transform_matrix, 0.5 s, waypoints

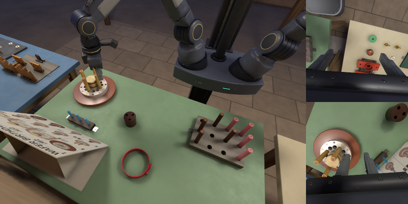R 380 -531 201, 0 -1 -100, 83 55 0, 32. L 331 438 265, 0 0 -100, 0 100 0, 110. Base. Camera 813 -169 659, -61 -16 -78, -28 96 3
right matrix: -0.551 0.834 0.003 0.380 0.834 0.551 -0.005 -0.531 -0.006 0.000 -1.000 0.201; gripper: 0.032
left matrix: -1.000 0.000 -0.002 0.331 0.000 1.000 0.001 0.438 0.002 0.001 -1.000 0.265; gripper: 0.110
base: 0.000 0.000 0.000

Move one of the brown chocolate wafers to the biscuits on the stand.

right matrix: -0.717 0.697 0.002 0.397 0.697 0.718 -0.001 -0.332 -0.002 0.000 -1.000 0.196
left matrix: -1.000 0.000 -0.001 0.331 0.000 1.000 0.000 0.438 0.001 0.000 -1.000 0.265
